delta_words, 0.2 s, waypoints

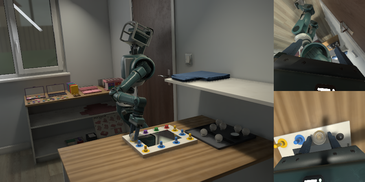R -54 564 1349, -25 96 -13, -43 1 90, 54. L -3 200 2410, 22 81 -54, 89 -40 -23, 110. Base. Camera 618, -1 21 98, 100 6 0

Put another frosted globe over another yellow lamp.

R right 17 up 19 away 11 ccw 6 tipleft 1 L right 0 B500500500
